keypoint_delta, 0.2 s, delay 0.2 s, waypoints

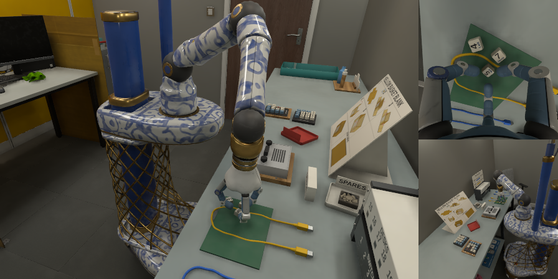R 90 502 529, 0 100 0, 91 1 -42, 34, tips 0 -25 133, 21 13 133, -22 13 133. Base. Camera 521, 1 48 88, 100 -2 0

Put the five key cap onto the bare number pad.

R500507502510501495491500505t500506500i496497500m505497500 B499500500
